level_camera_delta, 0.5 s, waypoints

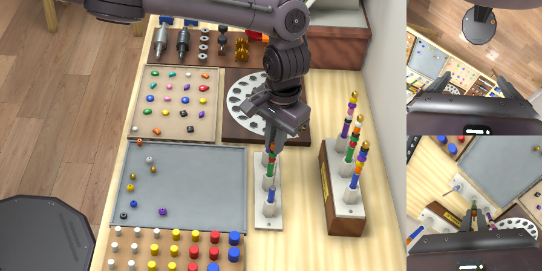R 159 786 799, 0 100 0, -71 0 71, 11. L -278 509 1105, 0 100 0, -42 0 91, 110. Base. Camera 922, 1 69 72, 100 -2 0

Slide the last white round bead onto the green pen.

R501500500500500500514 L500500500 B500500500
